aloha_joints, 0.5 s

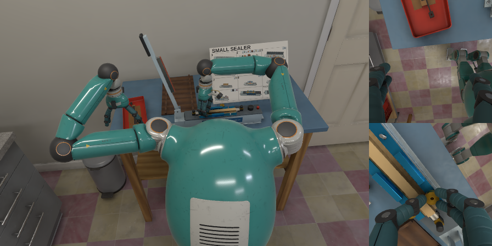R joints 134 34 -70 106 110 -93 -52, 359 65 92, -1 0 -100, -90 43 1, 13, tips 0 -15 145, 12 15 146, -12 16 146. L joints 126 147 -54 136 -45 115 -60, 183 403 173, 0 0 -100, 0 -100 0, 126, tips 0 75 145, 12 -74 147, -12 -74 147. Torso joints 351. Base. Camera -548 11 826, 74 13 -66, 11 -99 -8
[2.207, 2.559, -0.940, 2.378, -0.778, 2.014, -1.053, 1.00, 0.000, 0.075, 0.145, 0.012, -0.074, 0.147, -0.012, -0.074, 0.147, 2.343, 0.598, -1.224, 1.850, 1.917, -1.629, -0.903, 0.11, 0.000, -0.015, 0.145, 0.012, 0.015, 0.146, -0.012, 0.016, 0.146, 0.351, 0.000, 0.000, 0.000]

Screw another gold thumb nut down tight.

[2.206, 2.559, -0.942, 2.377, -0.779, 2.013, -1.054, 1.00, 0.000, 0.075, 0.145, 0.012, -0.074, 0.147, -0.012, -0.074, 0.147, 2.450, 0.635, -1.355, 1.864, 1.991, -1.504, 0.260, 0.00, 0.000, -0.010, 0.143, 0.012, 0.010, 0.145, -0.012, 0.010, 0.144, 0.352, 0.000, 0.000, 0.000]
